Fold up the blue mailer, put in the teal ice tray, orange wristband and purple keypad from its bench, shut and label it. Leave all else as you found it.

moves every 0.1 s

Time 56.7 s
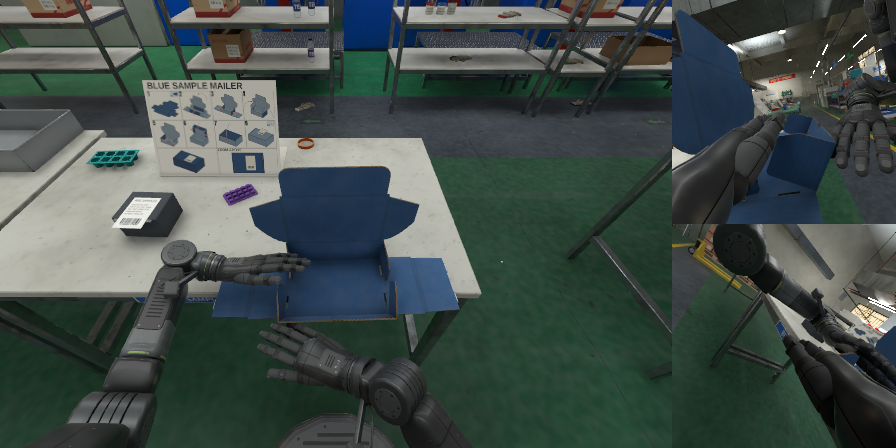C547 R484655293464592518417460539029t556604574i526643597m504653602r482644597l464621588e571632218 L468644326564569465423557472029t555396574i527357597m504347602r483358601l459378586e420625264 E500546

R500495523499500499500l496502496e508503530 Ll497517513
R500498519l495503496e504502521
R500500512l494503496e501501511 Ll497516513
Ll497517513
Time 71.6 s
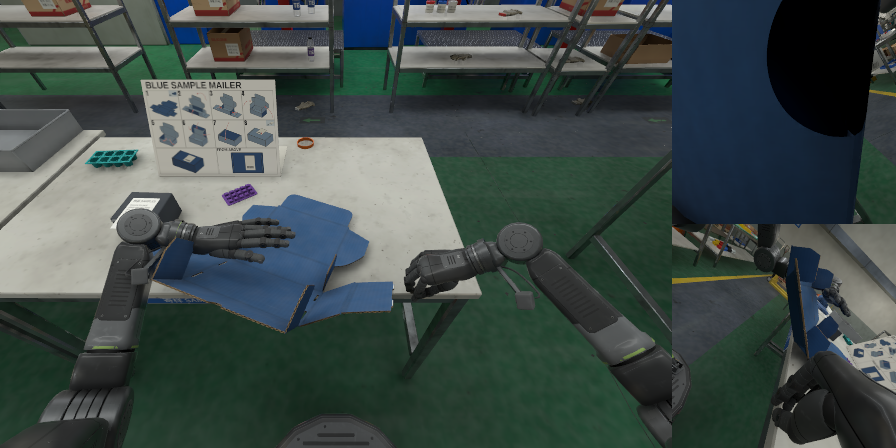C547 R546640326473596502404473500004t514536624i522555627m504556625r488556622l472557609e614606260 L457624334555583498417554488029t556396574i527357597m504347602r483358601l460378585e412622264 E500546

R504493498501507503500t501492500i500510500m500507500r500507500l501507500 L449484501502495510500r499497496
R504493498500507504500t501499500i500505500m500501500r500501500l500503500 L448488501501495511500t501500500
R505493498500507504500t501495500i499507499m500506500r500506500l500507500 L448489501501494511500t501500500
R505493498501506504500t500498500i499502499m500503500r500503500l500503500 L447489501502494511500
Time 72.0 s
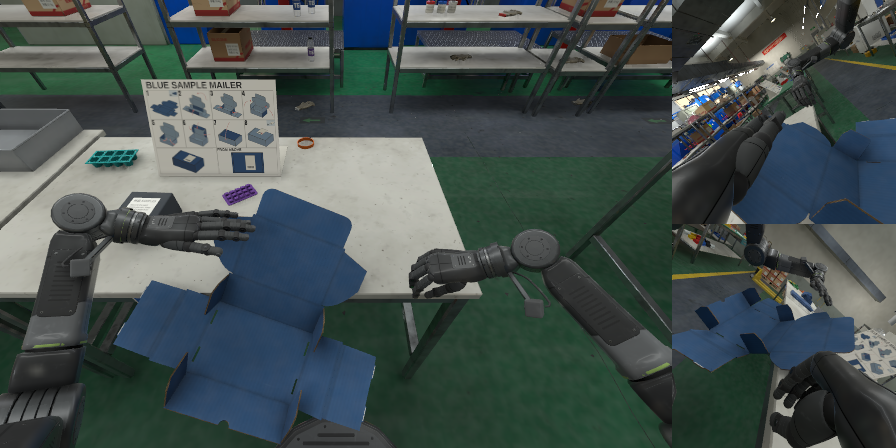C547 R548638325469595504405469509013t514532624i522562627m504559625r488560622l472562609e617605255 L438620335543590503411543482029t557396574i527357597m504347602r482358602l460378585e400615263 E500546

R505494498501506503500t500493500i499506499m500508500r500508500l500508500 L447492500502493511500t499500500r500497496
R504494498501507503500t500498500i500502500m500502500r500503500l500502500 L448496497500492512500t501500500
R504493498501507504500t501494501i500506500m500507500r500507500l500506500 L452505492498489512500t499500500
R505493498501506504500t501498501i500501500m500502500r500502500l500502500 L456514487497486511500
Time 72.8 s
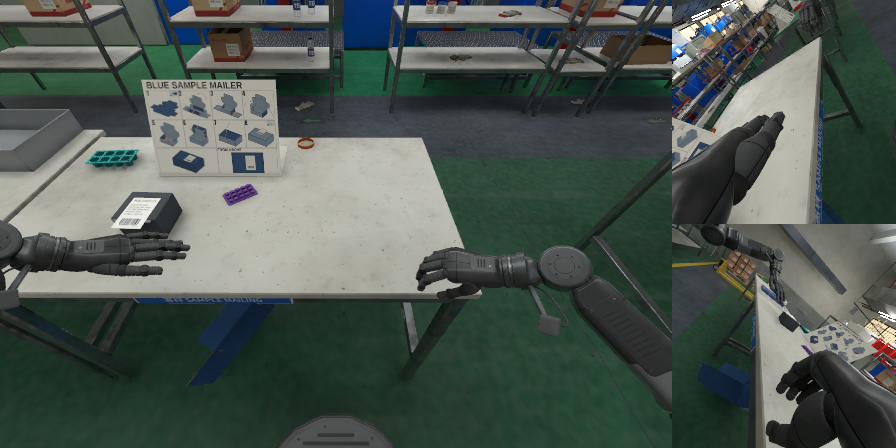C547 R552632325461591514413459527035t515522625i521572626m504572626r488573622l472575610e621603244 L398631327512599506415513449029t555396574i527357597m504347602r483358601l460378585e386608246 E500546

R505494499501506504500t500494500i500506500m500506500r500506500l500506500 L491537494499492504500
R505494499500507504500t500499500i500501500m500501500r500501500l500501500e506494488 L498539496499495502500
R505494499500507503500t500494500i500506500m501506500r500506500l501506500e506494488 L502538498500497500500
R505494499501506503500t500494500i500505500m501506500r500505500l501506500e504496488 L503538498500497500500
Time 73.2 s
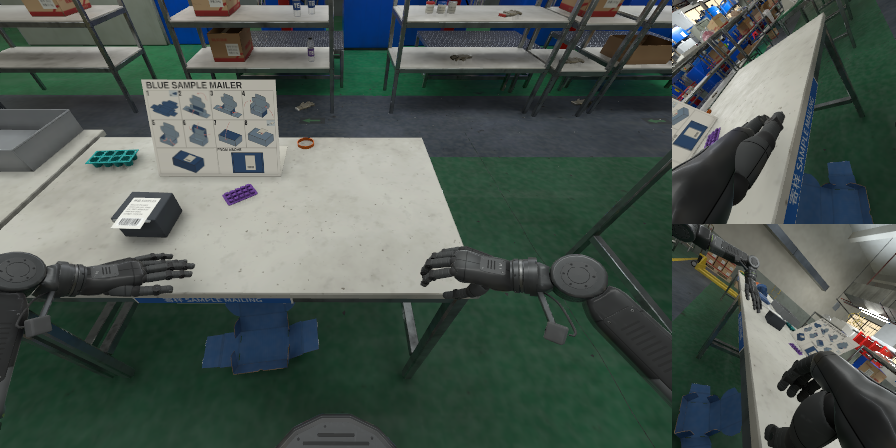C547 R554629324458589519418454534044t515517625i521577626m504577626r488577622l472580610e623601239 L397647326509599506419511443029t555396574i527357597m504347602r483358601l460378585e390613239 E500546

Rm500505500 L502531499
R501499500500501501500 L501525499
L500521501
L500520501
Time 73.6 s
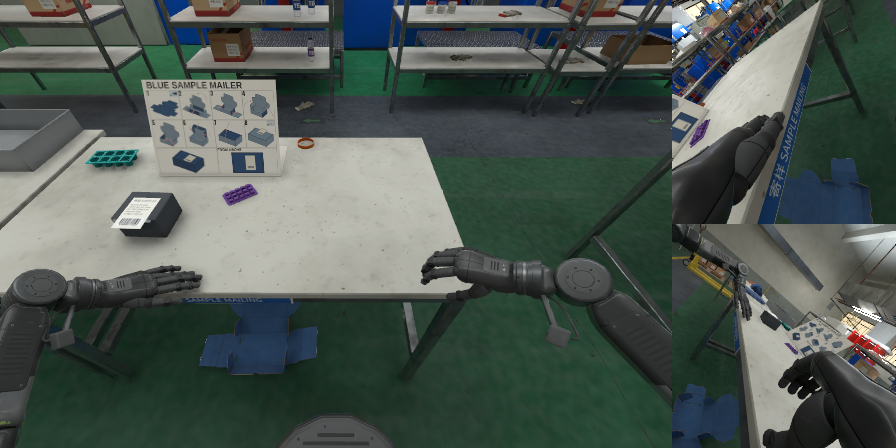C547 R554629324457588520420453536051t515513625i521580626m504580626r488580622l473583610e623601237 L397658325509599507419511442030t555396574i527357597m505346601r483357600l460378585e393616238 E500546

L500512501
Lr499498497
R500500501 Lr499499498
Lr499499498
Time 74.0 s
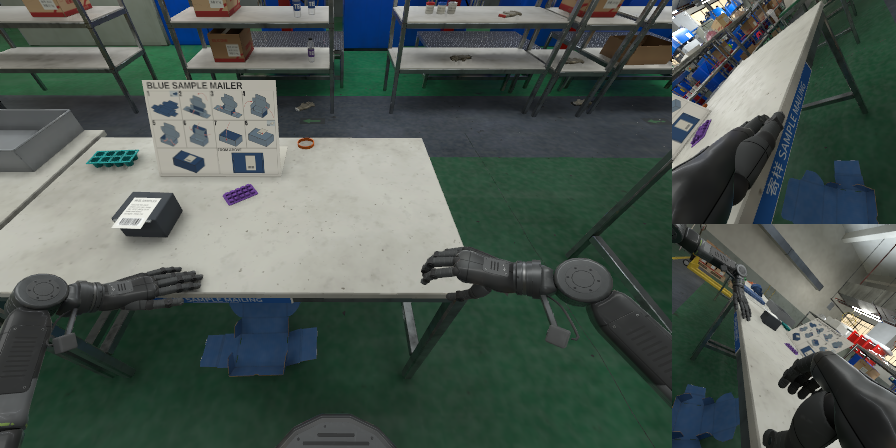C547 R554629324457588520420452536051t515513625i521580626m504580626r488580622l473583610e623601238 L397659326510599509419514442031t555396574i527356596m505344599r483355598l460378585e394617239 E500546

R503500499500501500500 L501503500m499503504
R517503488499504499500 L499495497i500501501r498499498
R533507476498508498500 L497487494m499504505r498499497
R542509468497509498500 L496480493m500504505r499499496
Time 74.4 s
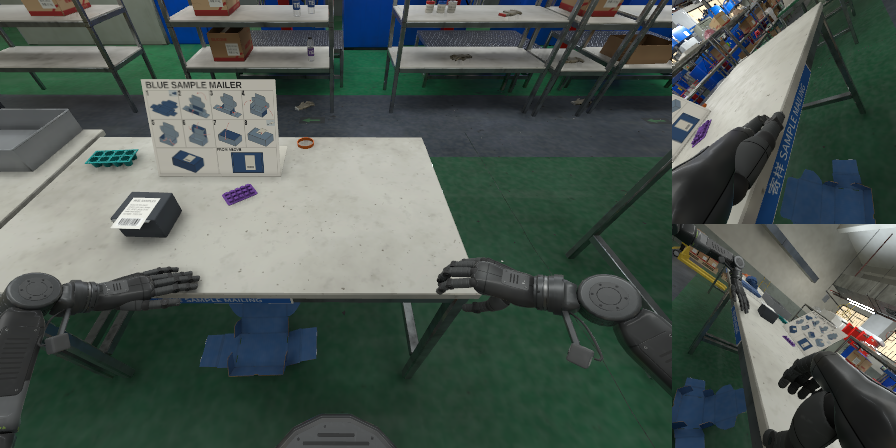C547 R564631317460589522422455543051t515513625i521580626m504580626r488580622l473583610e626597229 L396656324510599507419512442029t555396574i527357597m504348603r482356599l460378585e393616237 E500546

R544508466497509498500 L496479491499501502500m500501501r500500499
R543509468498510498500 L494490481500507505500m500499499r501499499
R542511469498510497500 L493503471501513508500m500498498r501499500
R541517470497511497500 L492509465501517509500
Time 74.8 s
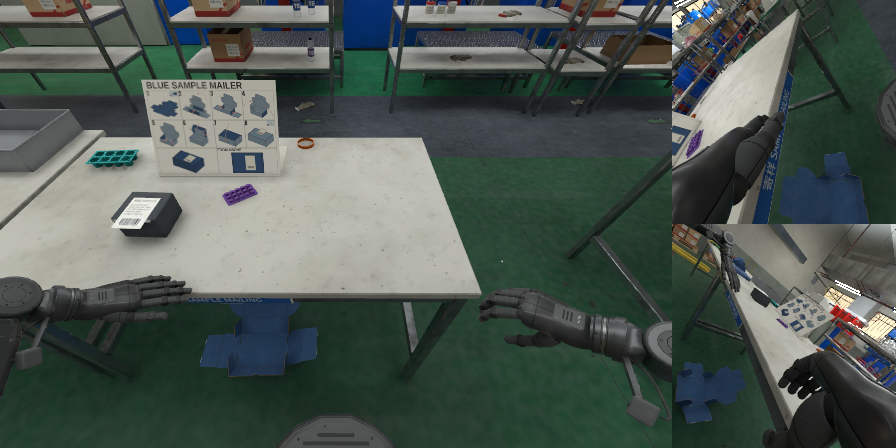C547 R582635304466591525427458555051t515513625i521580626m504580626r488580622l473583610e624592208 L393653315502600508412505453029t555396574i527357597m504347602r482354597l460378585e389613231 E500546

R537524473496511497500 L492510465501518510500
R529536479496511497500 L493511466501518510500
R520546486497511497500e483511483 L495512468502517510500
R513552491497512497500e484514489 L500515474502517510500
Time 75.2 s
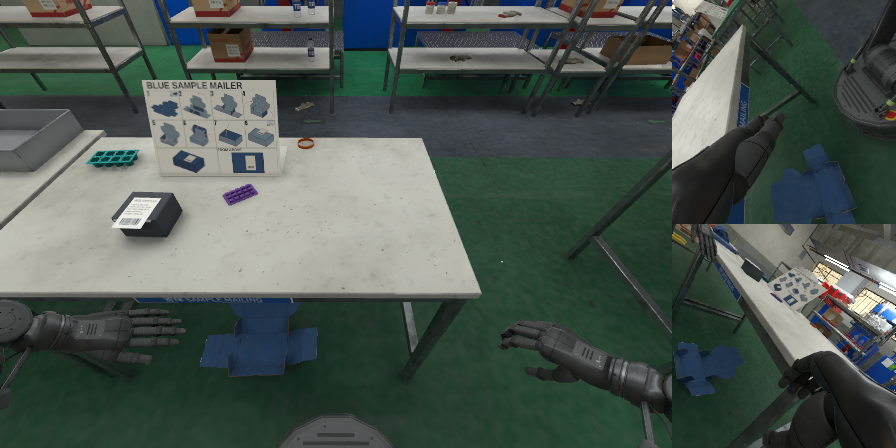C547 R593651296474593525436463568051t515513625i521580626m504580626r488580622l473583610e617595197 L390658301490599512403493477029t555396574i527357597m504346602r482355597l460378585e387610221 E500546

R510553493497511497500e483517493 L505519480501517510500
R508553494497511497500e481520496 L510524488501517510500
R508553494497511497500e479521498 L515528494501518510500
R508553494497511497500e478522500 L519530499502518510500
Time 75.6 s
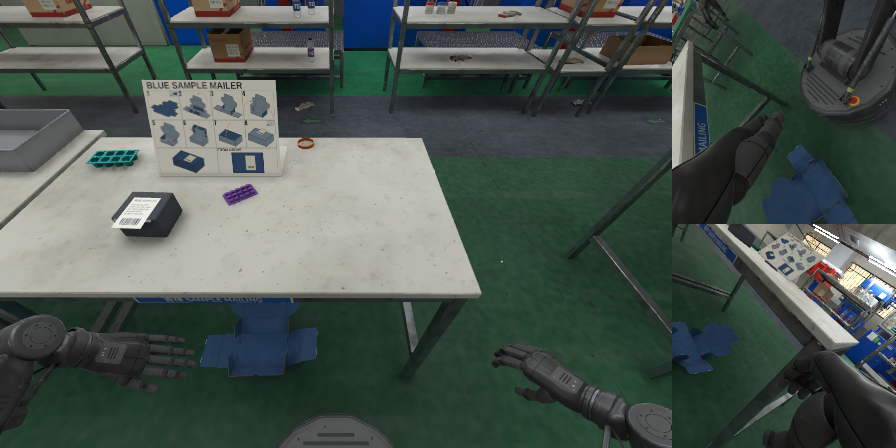C547 R597674293481595525447469579051t515513625i521580626m504580626r488580622l473583610e609603195 L395669296479596518402478502029t555396574i527357597m504346602r482355597l460378585e388609217 E500546

R508553494498511497500e477523503 L521531501502517510500
R508552494498511497500 L521532502502517509500
R507550494497510497500 L521533502502518509500
R504531497498506498500 L521533502502517509500
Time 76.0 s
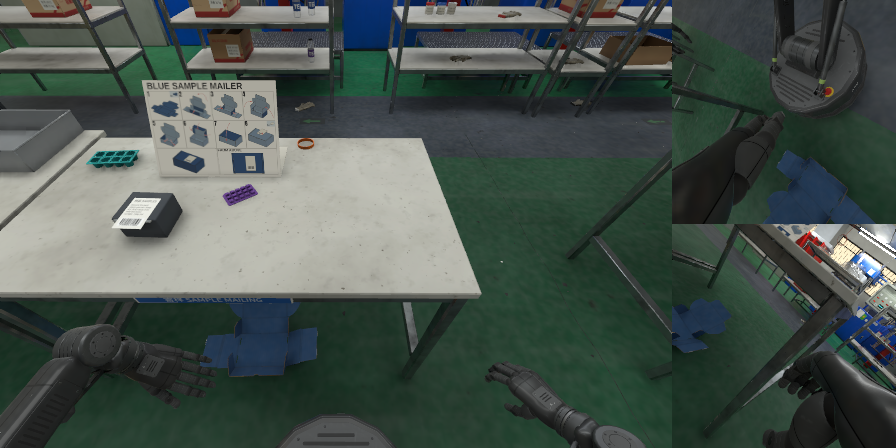C547 R600696290488596524458473587051t515513625i521580626m504580626r488580622l473583610e599613198 L403683297471592527410464526029t555396574i527357597m504346602r482355597l460378585e391613220 E500546

R501511500 L521533501502517510500
R501500501 L520532501502517510500
L521533501502518510500e515514508
L521533502502517509500e517515508
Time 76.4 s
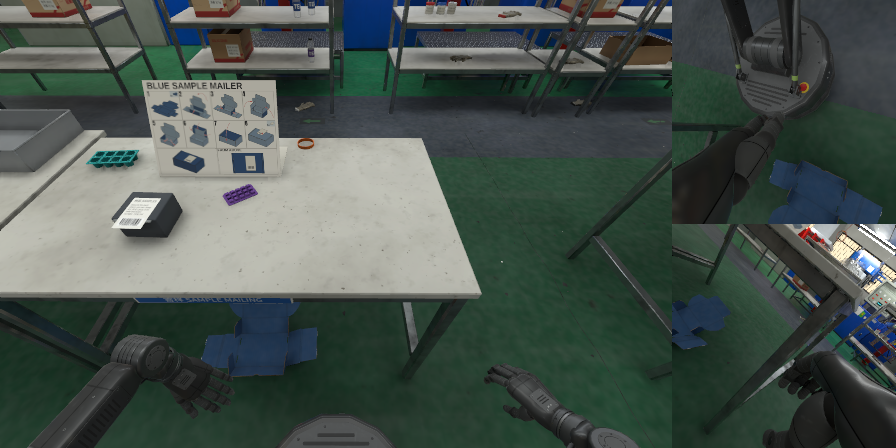C547 R601697290489596524459474587051t515513625i521580626m504580626r488580622l473583610e598615198 L412697298466586538426451545029t555396574i527357597m504346602r482355597l460378585e396618223 E500546

L521532502502517509500e517514508
L519532501502517510500
L520533501502518510500
L520533501502518510500
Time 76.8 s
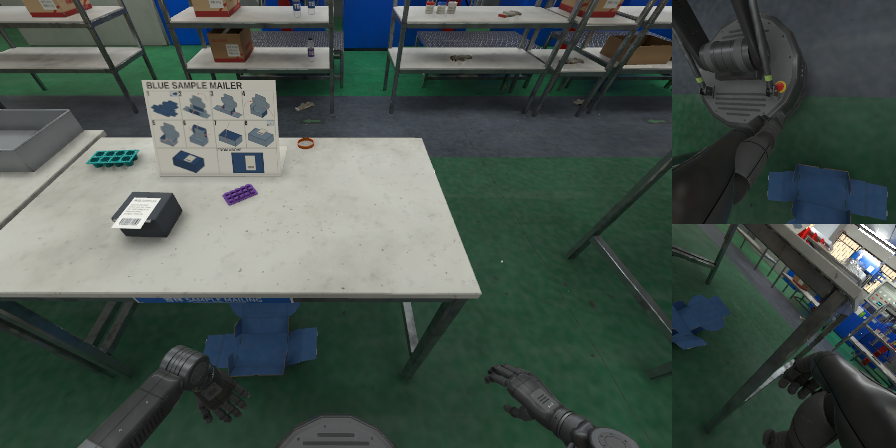C547 R601696290489596524459474587051t515513625i521580626m504580626r488580622l473583610e598615198 L420710298465580550448440560029t555396574i527357597m504346602r482355597l460378585e403623227 E500546

L519530501501516509500
L512519501501510505500
hold
hold
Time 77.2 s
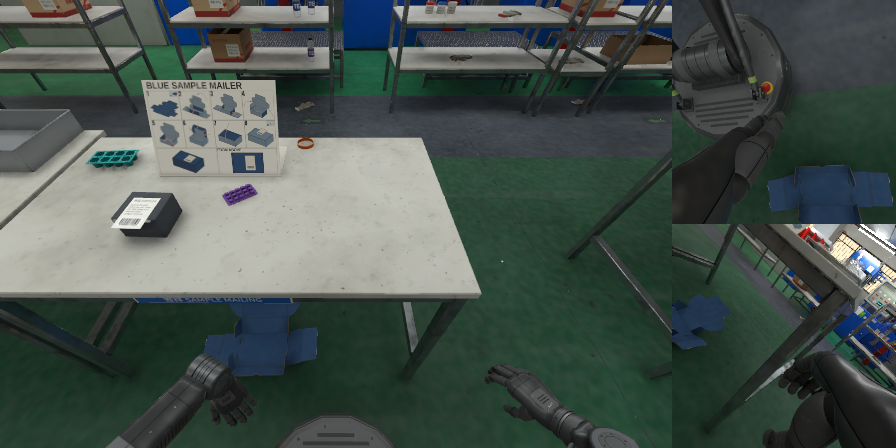C547 R600696290489596524459474587051t515513625i521580626m504580626r488580622l473583610e597615198 L424717299466576555460435565029t555396574i527357597m504346602r482355597l460378585e408626230 E500546

hold
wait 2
R500499501 L499500501
L499501501
R501499500
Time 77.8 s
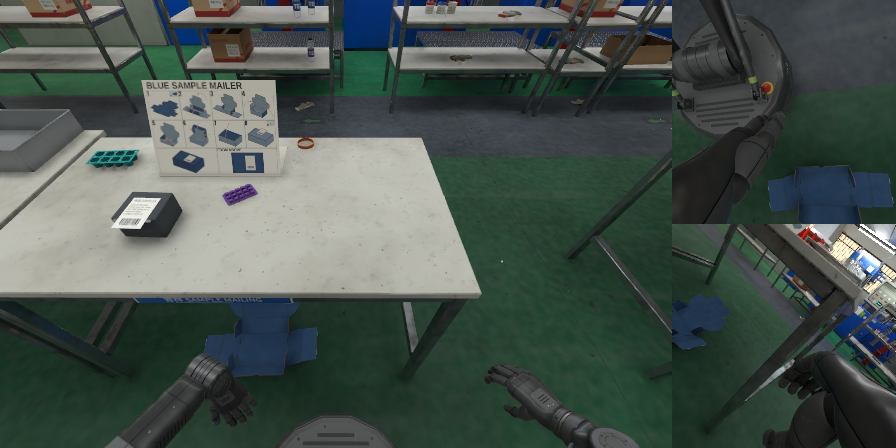C547 R601696290489596524459473587051t515513625i521580626m504580626r488580622l473583610e598615198 L424717299466577555459436565029t555396574i527357597m504346602r482355597l460378585e408626230 E500546

R500499500
hold
hold
Lt503502501i500501502
Lt519518511i498508509m500505504r500502502
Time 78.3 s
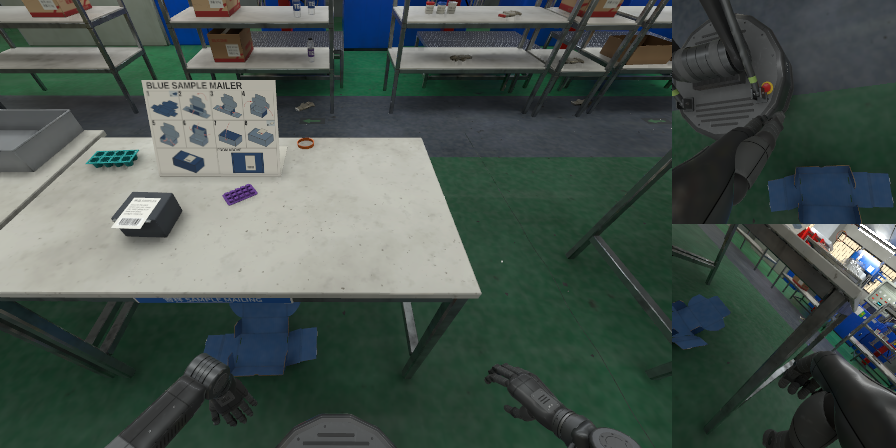C547 R601696290489596524459474587051t515513625i521580626m504580626r488580622l473583610e598614198 L424717299466577555459436565030t556397575i527357597m504346602r482355597l460378585e408626230 E500546

Lt522547530i496522520m500521516r502510509l501502503
Lt500575544i495531523m500533519r503520515l505509511
Lt457589540i497523515m500531515r504530519l509516516
Lt446570521i498517508m500523508r503521512l510516514
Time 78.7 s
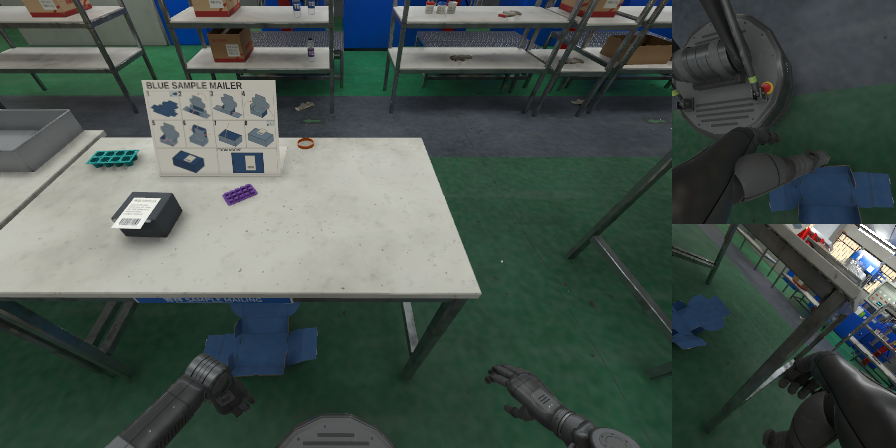C547 R601696290489596524459474587051t515513625i521580626m504580626r488580622l473583610e598614198 L424717299466577555459436565072t562470620i522387621m504378622r485376614l465386595e408626230 E500546

Lt456541504m500515503r502514506l506509507
Lt479519497i500503501r501509503l503503502
Lt490507497
R500500501 Lt495503499
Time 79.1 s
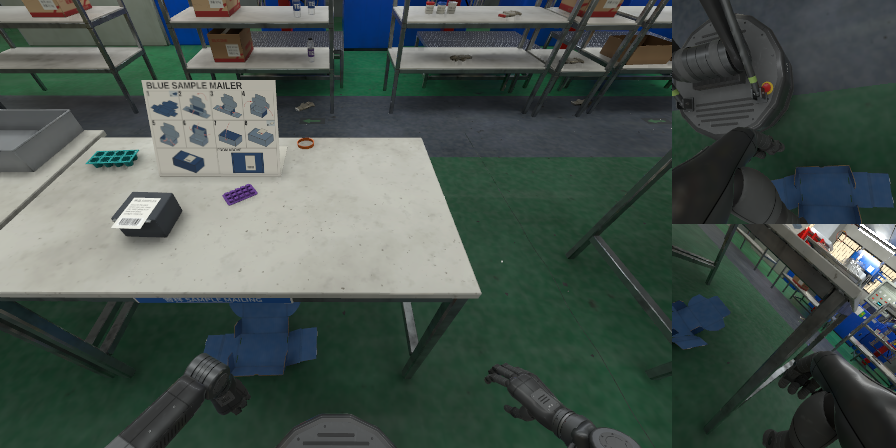C547 R601696290489596524459473587051t515513625i521580626m504580626r488580622l473583610e598614198 L424717299466577555459436565096t518512623i521398625m504393625r487392621l472396602e408626230 E500546

R500503501e496505499 L500504500r500501501e498503502
R500508500e493512499 L500509500499500500500e494506504
R499513500e492517499 L499513500e492510505
R499516500e493519499 L499515501e491513505
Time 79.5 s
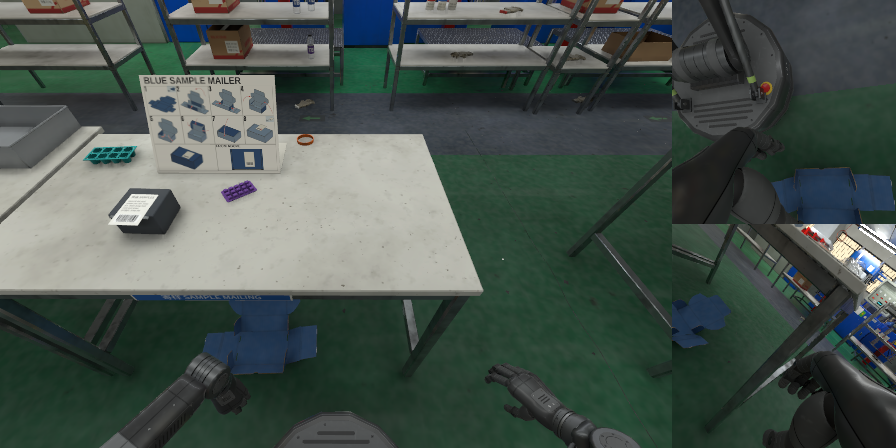C548 R601696289489596524459474587051t515513625i521580626m504580626r488580622l473583610e595615197 L424717298466577554459436565096t515512623i521398625m504393625r488393622l472396602e406625231 E500546

R500519500e493522500 L499519500e492516505
R500523500499500500500e492525501 L500524500e493518506
R500526500e491526503 L500527500e495519507
R500526501e492525503 L500526500e495520507
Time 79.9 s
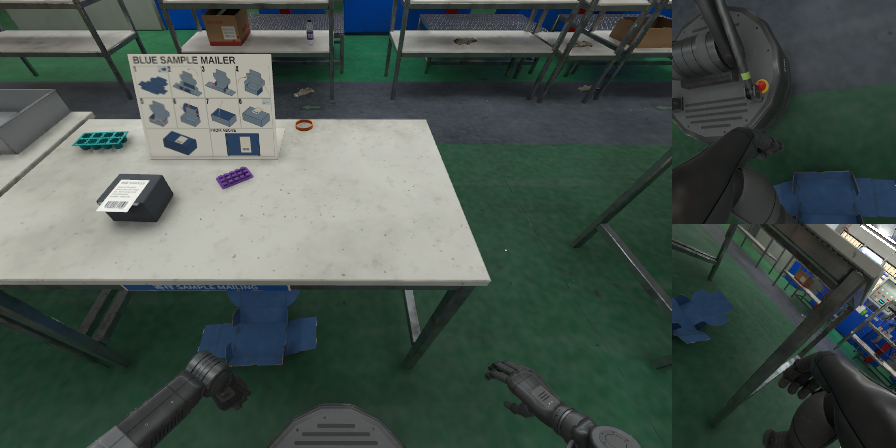C549 R601696286489597523459474587051t515513625i521580626m504580626r488580622l473583610e592618195 L424718295466577554459436565096t515512623i521398625m504393625r488393622l472396602e404625231 E500546

R499523500e495523501 L500522500e495520505
R500520500e496521500 L500520500e494520503
R500522500e495522501 L499522500499500500500e495520504
R500521500e496522501 L499522500e495520505
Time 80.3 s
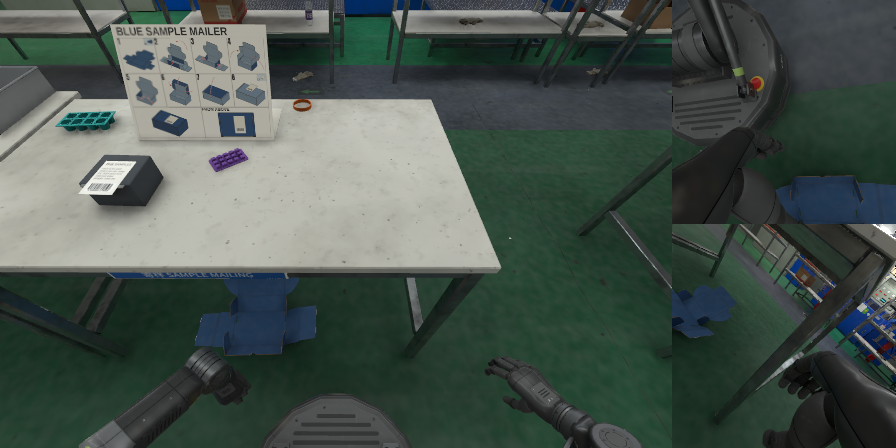C551 R601696280489597523459474587051t515513625i521580626m504580626r488580622l473583610e590616191 L424717289466577554459437566096t515512623i521398625m504393625r488393622l472396602e401621227 E500546

R500521500e496521501 L500522500e495520504
R500520501e497520501 L500521500e495519503
R500521501e496521502 L500521500e495519504
R500521500499500500500e496521501 L500521500e495519504
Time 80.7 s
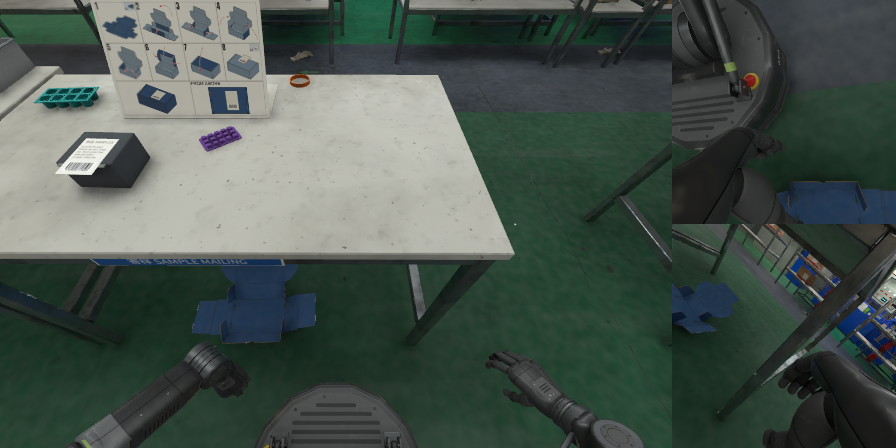C554 R601695275489597523459474587051t515513625i521580626m504580626r488580622l473583610e589615187 L424716284466578553459437566096t515512623i521398625m504393625r488393622l472396602e399620224 E500546

R499521500e496521501 L500521500e495520504
R500521500e496521501 L500521500e495520504
R500521500e496521501 L499521500e495520504
R500520500e496520501 L500520500e494520504
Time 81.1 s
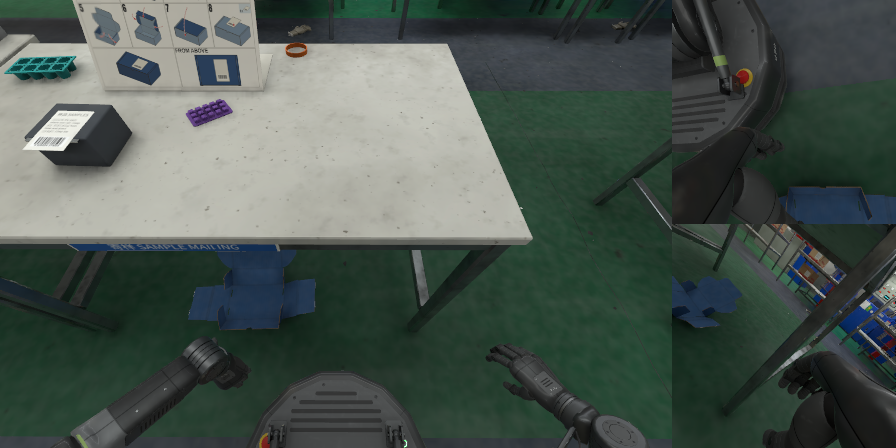C557 R601692267489597522459475588051t515513625i521580626m504580626r488580622l473583610e587611180 L424713276466578553459437566096t515512623i521398625m504393625r488393622l472396602e397616218 E500546

R500521501e496521502 L500521500e494521505
R500522501e495522502 L500522500e495521505
R499521500e495521502 L500522500e494521505
R500520500e495521502 L500521500e494521505
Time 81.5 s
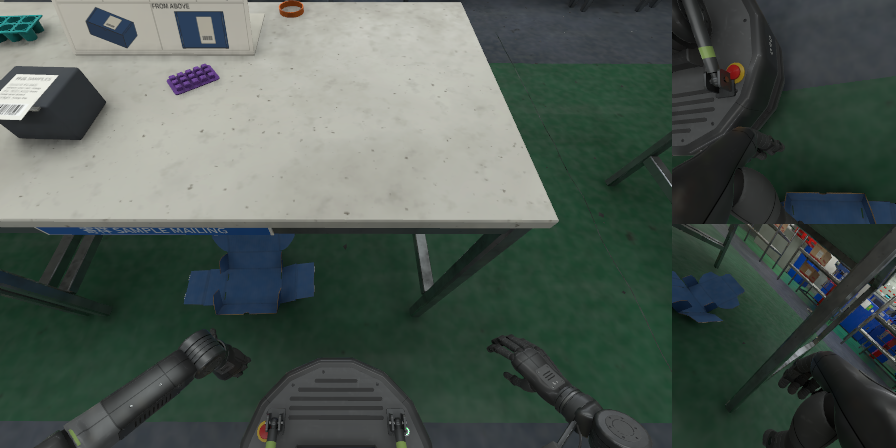C561 R601689259489597523459475588051t515513625i521580626m504580626r488580622l473583610e585608173 L424710268466578553459437566096t515512623i521398625m504393625r488393622l472396602e395612213 E500546

R500521500e496521502 L500521500e494521505
R500523501e495522503 L499522500e494522506
R500521501e495522503 L500521501e494522506
R500520501e495522503 L500520501e494521506
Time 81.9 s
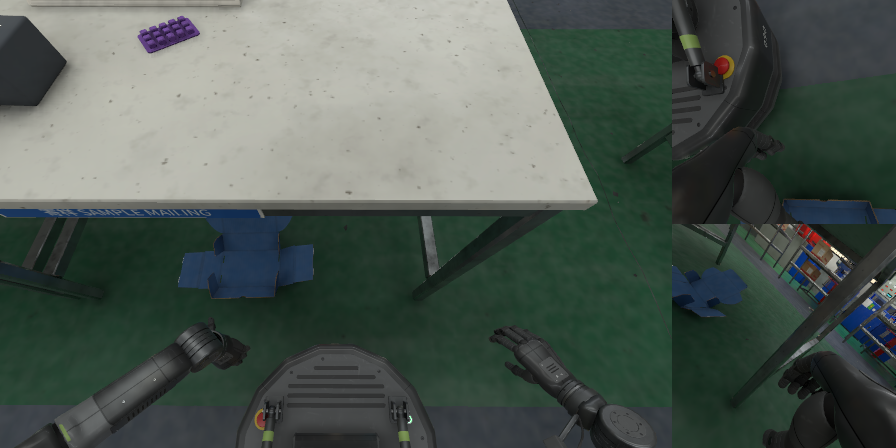C565 R601684251489597522459475588051t515513625i521580626m504580626r488580622l473583610e584603166 L424705259466578553459437566096t515512623i521398625m504393625r488393622l472396602e392607206 E500546

R500520500e495521503 L500520501e494521507
R500519500e495521502 L500519501e493520507
R500519501e494521503 L500520501e493521507
R500520501e494522503 L499520501e493521507
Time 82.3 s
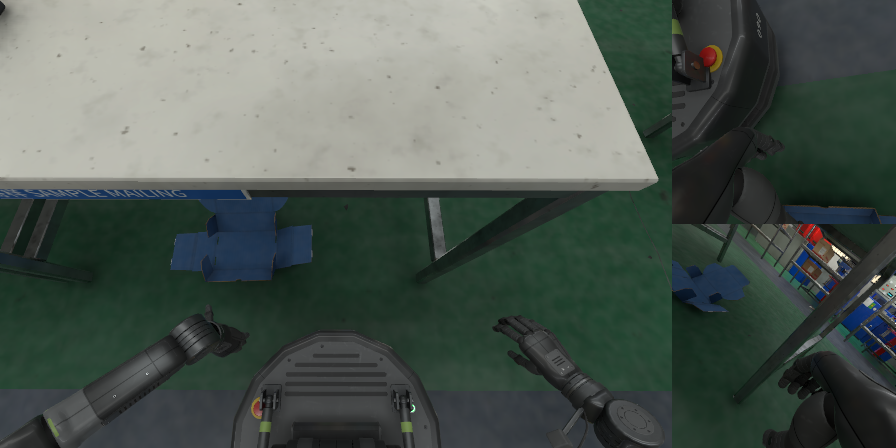C570 R601678242489597523459475588051t515513625i521580626m504580626r488580622l473583610e581597158 L424699251466578553459437566096t515512623i521398625m504393625r488393622l472396602e389601200 E500546

R500518501e494522503 L500517502e492520508
R500514502501500500500e494520501 L500514502e490518508
R500510502e494516501 L500510502501500500500e491514507
R500506501e495511501 L500505502e493508506
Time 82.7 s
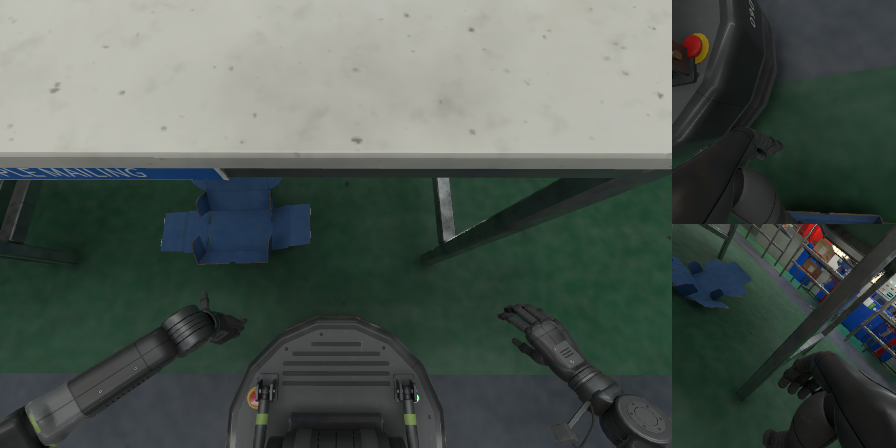C575 R601669234489597523459475587051t515513625i521580626m504580626r488580622l473583610e579591150 L424690243466577553459437566096t515512623i521398625m504393625r488393622l472396602e386594195 E500546

R500501501501500500500e496506501 L500500502501500500500e497502505
L500500500e499500503
R500500500
hold
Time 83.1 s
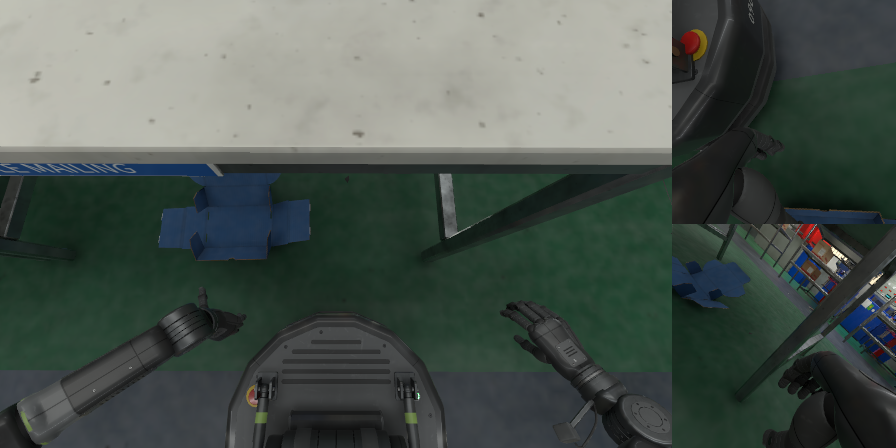C575 R601668233489596524459474587051t515513625i521580626m504580626r488580622l473583610e578590150 L424689243466577554459436565096t515512623i521398625m504393625r488393622l472396602e384592195 E500546

hold
B500501499
B501508491
B503521476
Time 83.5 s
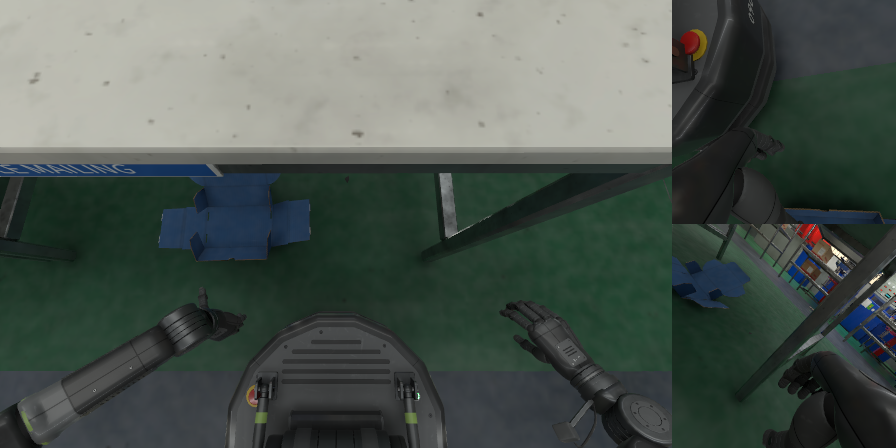C575 R600668234489596524459474587051t515513625i521580626m504580626r488580622l473583610e577590150 L423689243466577554459436565096t515512623i521398625m504393625r488393622l472396602e384592195 E500546

B505536459
B507548445
B508556437
B509559433
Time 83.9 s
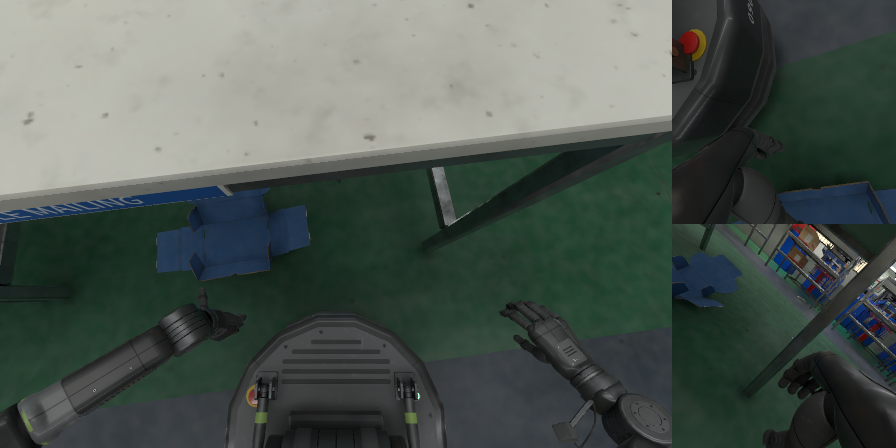C575 R600668234489596524459474587051t515513625i521580626m504580626r488580622l473583610e578590150 L423689243466577554459436565096t515512623i521398625m504393625r488393622l472396602e384592195 E500546

B509557435
B508551441
B506541452
B504527469
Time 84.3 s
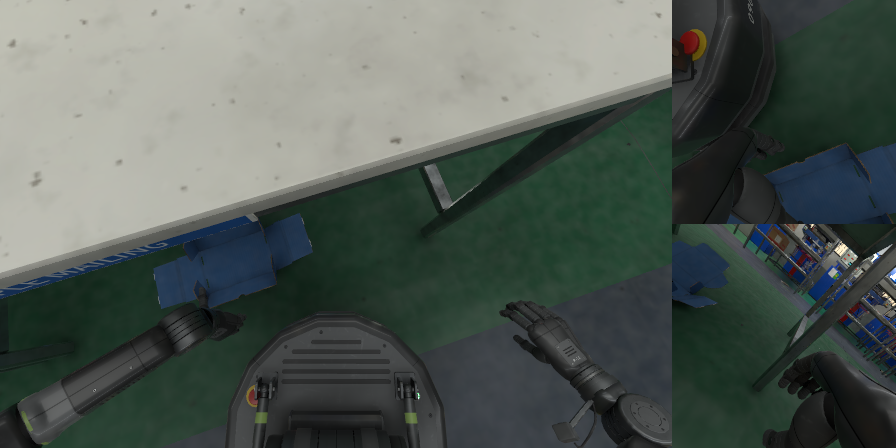C576 R601667233490597524459474587051t515513625i521580626m504580626r488580622l473583610e579590150 L425689243467577554459436565096t515512623i521398625m504393625r488393622l472396602e386592195 E500546

B502512486
hold
hold
hold
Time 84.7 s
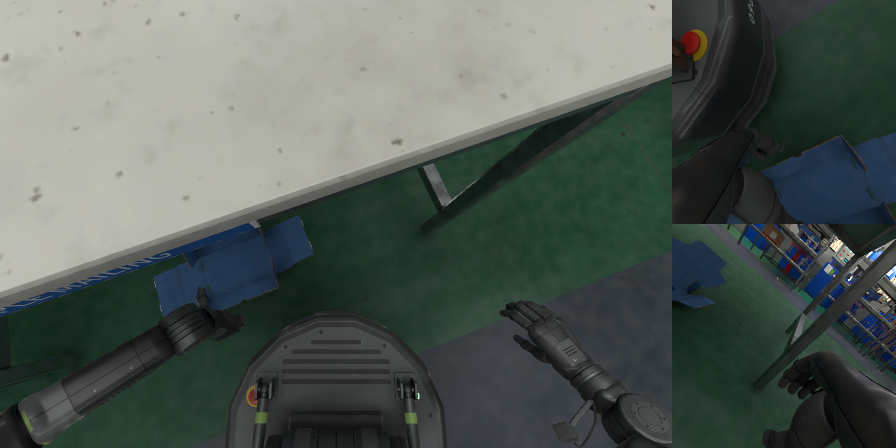C576 R601668233489596524459474587051t515513625i521580626m504580626r488580622l473583610e578590150 L424689243466577554459436565096t515512623i521398625m504393625r488393622l472396602e384592195 E500546

hold
hold
hold
hold
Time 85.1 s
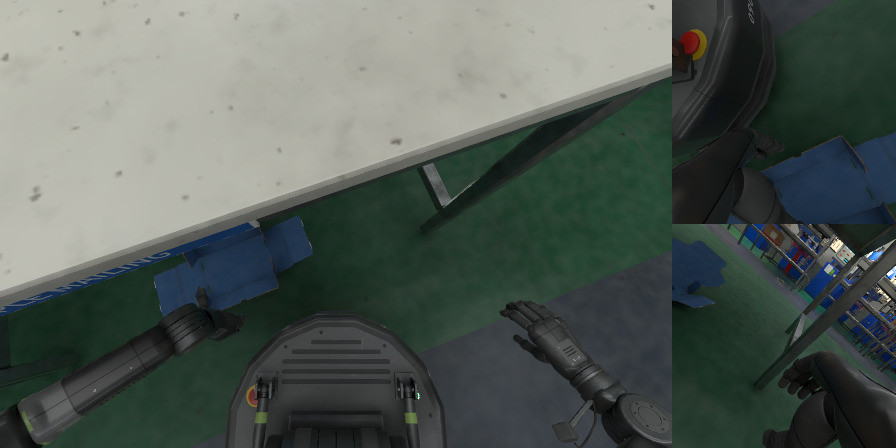C576 R601668233489596524459474587051t515513625i521580626m504580626r488580622l473583610e578590150 L424689243466577554459436565096t515512623i521398625m504393625r488393622l472396602e385592195 E500546

L501504499500501500500t500499501i500499500m500501501r500503500l500502501
L503510497500502500500t500492503i500502501m500503501r500506500l500504502
L504512497500503500500t500498501i500501500m500503500r500502500l500501501
L503512497501503500500t500495501i500503500m500504500r500505500l500501501
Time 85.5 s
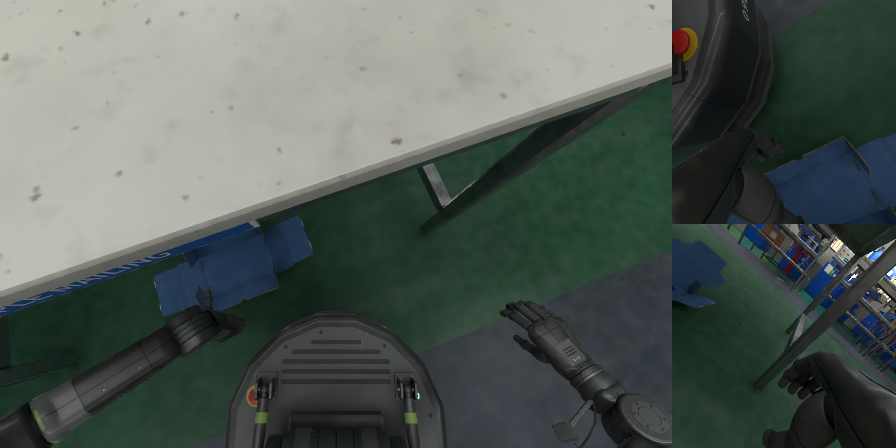C576 R601668233489596524459474587051t515513625i521580626m504580626r488580622l473583610e578590150 L425692242467577555461436566095t515508624i521400626m504396626r488398622l472398604e386594195 E500546

R500499500 L503512497501503500500t500497500m500504499
L503512496500503500500t500495500m500505500r500505500l500503502
L504512497500503500500t500497500m500505500r500504500l500503502
L504512496500503500500t500496500i500499498m500505500r500505500l500503502
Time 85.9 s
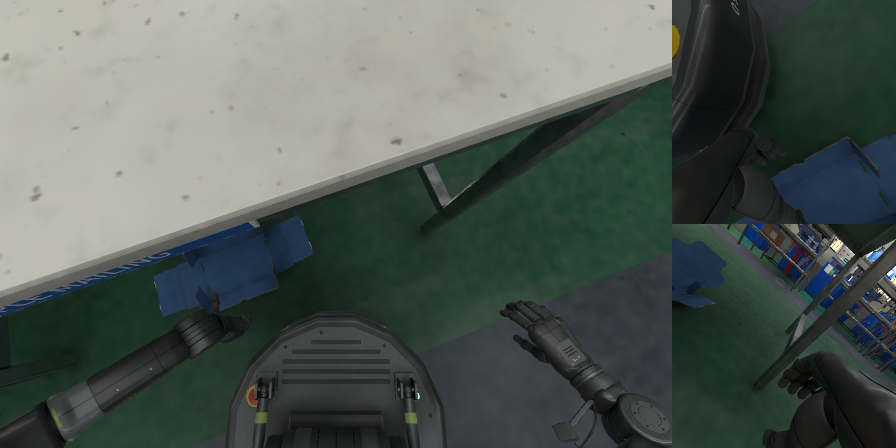C576 R601668233489596524459474587051t515513625i521580626m504580626r488580622l473583610e578590150 L427698240470576557464436568084t515503626i521405627m504402625r488403622l472401605e389597195 E500546

L503512496500503500500t500495499i500494498m500505500r500505500l500504502
L503511497501503500500t500494499i500492498m500505500r500505500l500504502
L503512497501503500500t500497500m500505500r500504500
L502512496500503500500t500495500m500505500r500505500l500504502
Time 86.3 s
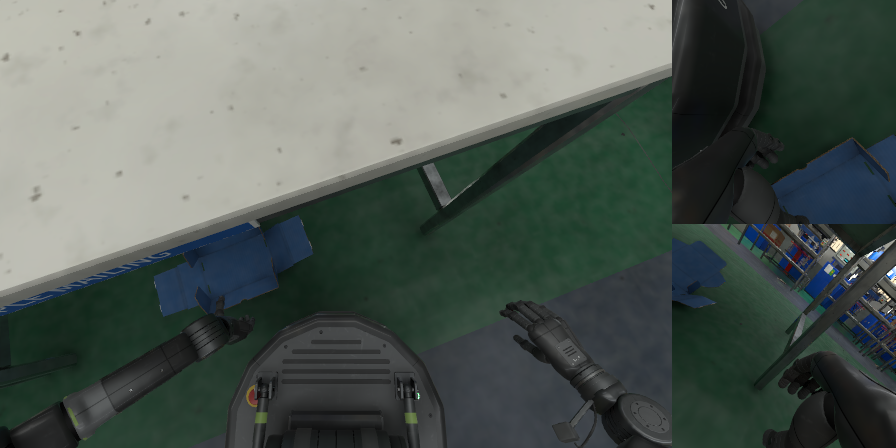C576 R601668233489596524459474587051t515513625i521580626m504580626r488580622l473583610e578590150 L428704239473576559468435569080t515497625i521396625m504409625r488409622l472405607e391599194 E500546

L503512497500503500500t500496500m500505500r500504500l500504502
L503512498500503500500m500505500r500505500l500504501
L502513499t500496500m500505500r500504500l501504501
L501514499500502500500t500496500m500505500r500505500l500504500
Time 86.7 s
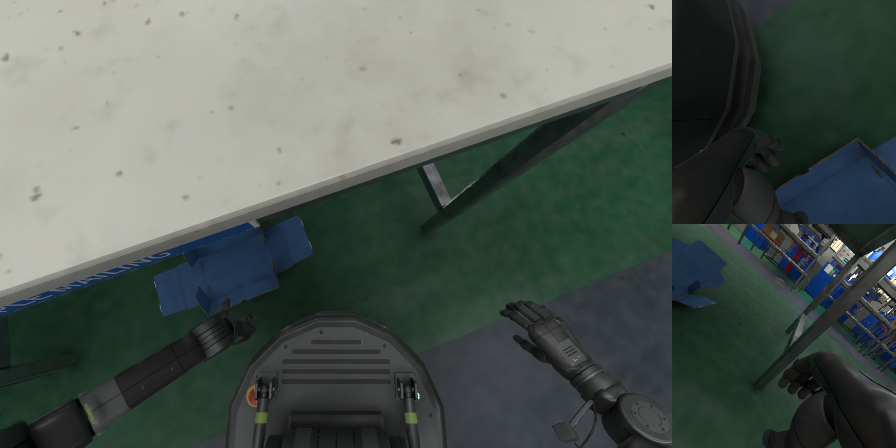C575 R601668233489596524459474587051t515513625i521580626m504580626r488580622l473583610e578590150 L429709239475576560470435570072t515492625i521396625m504415625r488415622l473414610e394602195 E500546

L501514500500502500500m500505500r500504500l500501499
L500514501t500497500m500505500r500505500l499502499
L500515503500501500500t500496500m500505500r500504500l499503498
L499516503m500505500r500505500l499505498
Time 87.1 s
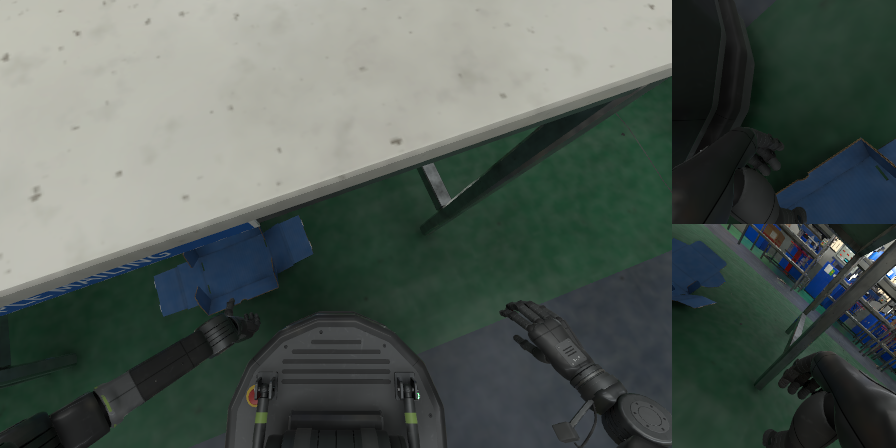C576 R601668233489596524459474587051t515513625i521580626m504580626r488580622l473583610e578590150 L429716239476576561472435570064t515488625i521396625m504421625r488421622l473420610e398605197 E500546

L499517504t500497500m500505500r500504500l500501499
L498517505t500494500m500505500r500505500l500505500
L498518506t500497500i500504502m500501500r500493500l500496501
L498517506t500488498i500510502m500503499r500493500l500494500
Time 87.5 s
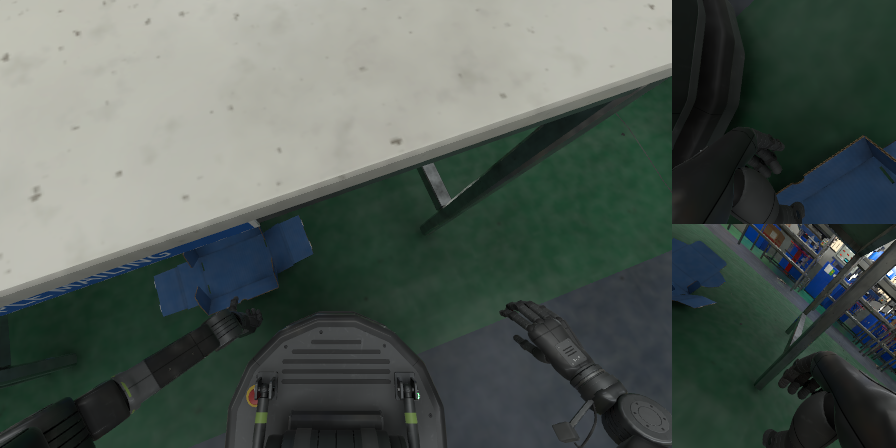C576 R601668233489596524459474587051t515513625i521580626m504580626r488580622l473583610e578590150 L428724242476576561472435570056t515483624i521398626m504426625r488421622l472420610e403608200 E500546

L498517505t499500500i500503500m500502500r500504500l500503500
L497516505t500497500i500504499m500504500l500510499
L499510503t500499501i500502498m500503501r500507500
Li500504498r500505500l500503500
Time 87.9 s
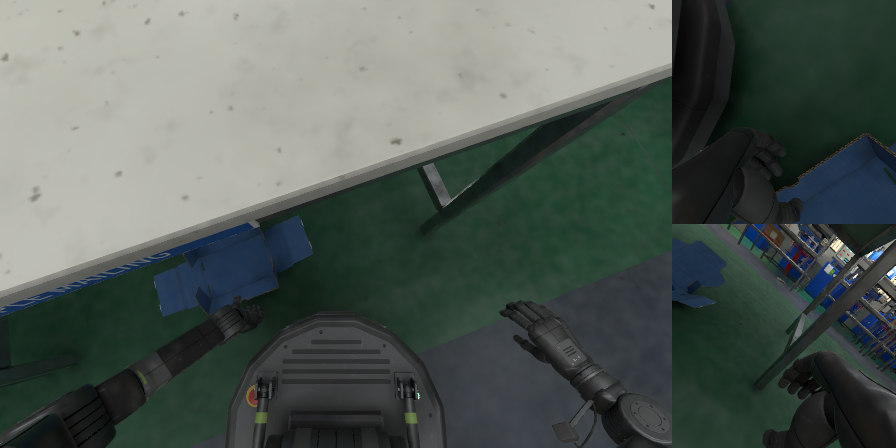C576 R601668233489597524459474587051t515513625i521580626m504580626r488580622l473583610e578590150 L427729243476576561472435570045t515479624i521408626m504430625r488427622l472427609e407611204 E500546

L500500500t500497500i500507499l500501500
Li500511500
Li500512500
Lt500499500i500512500
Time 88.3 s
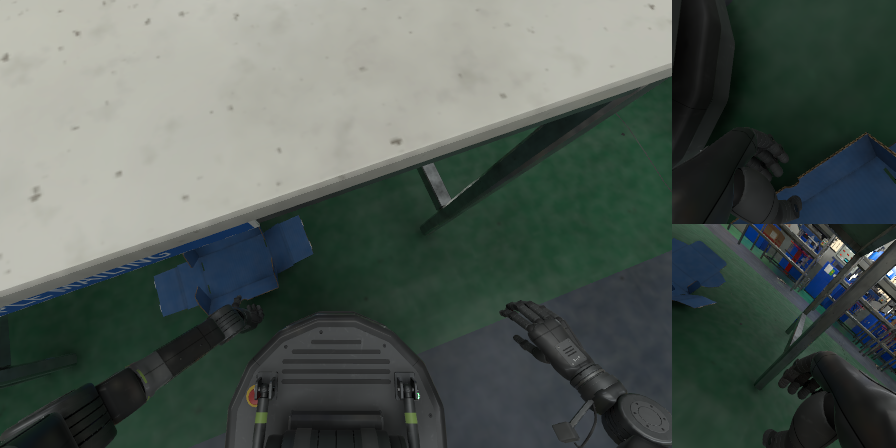C576 R601668233489596524459474587051t515513625i521580626m504580626r488580622l473583610e578590150 L427729243476576561472435570036t515476624i521420625m504430626r488430622l472428609e407611204 E500546

Li500512500
L500499499t501491498i500503500m500503499
L501499499t502477494i500508499m500506498
Lt500501500i500501500m499500500
